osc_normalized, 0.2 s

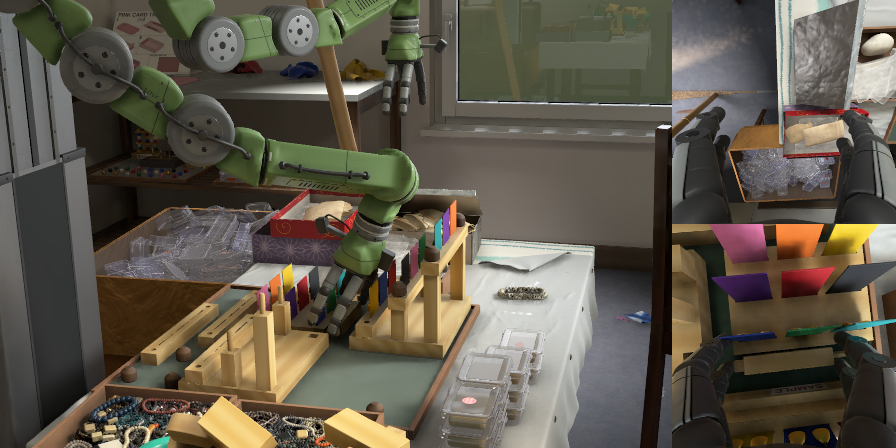R 432 107 40, -39 5 -92, 5 100 4, 114, tips 18 -66 147, 18 64 147, -18 68 147, -18 -70 147. L 383 668 294, 0 0 -100, 0 -100 0, 126, tips 18 74 147, 18 -74 147, -18 -74 147, -18 74 147. Base. Camera 980 -1340 621, -34 90 -27, 94 35 -3

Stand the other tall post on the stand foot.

[0.001, 0.002, 0.150, 0.000, 0.000, 0.000, -0.48, 0.000, 0.041, 0.009, 0.000, -0.062, 0.010, 0.000, -0.062, 0.011, 0.000, 0.059, 0.009, 0.000, 0.000, 0.000, 0.000, 0.000, 0.000, -1.00, 0.000, 0.000, 0.000, 0.000, 0.000, 0.000, 0.000, 0.000, 0.000, 0.000, 0.000, 0.000, 0.000, 0.000, 0.000]
